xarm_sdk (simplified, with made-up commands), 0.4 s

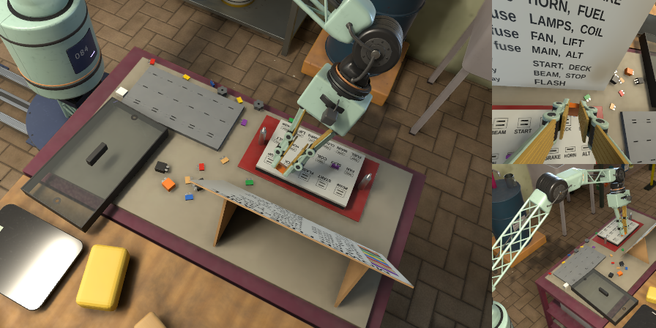R 951 -216 966, -22 -37 -90, -97 13 19, 21. Base. Camera 1022 -716 1800, -16 47 -87, 89 44 8
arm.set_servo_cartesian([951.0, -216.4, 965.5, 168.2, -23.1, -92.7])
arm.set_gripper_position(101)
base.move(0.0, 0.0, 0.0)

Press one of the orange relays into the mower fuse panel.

arm.set_servo_cartesian([1063.2, -179.8, 963.5, 173.2, -54.7, -85.3])
arm.set_gripper_position(56)
base.move(0.1, 0.0, 0.0)
